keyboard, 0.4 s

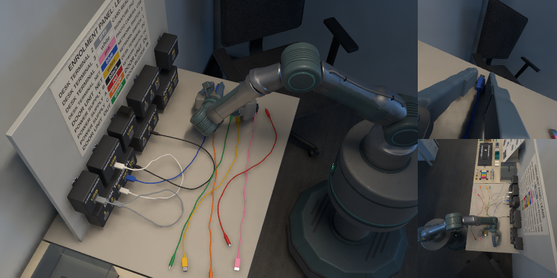R 28 1226 1087, 21 36 91, 98 -7 -20, 21. Base. Camera 1254, -1 82 57, 100 1 0

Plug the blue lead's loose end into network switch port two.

> d1 f10 s1
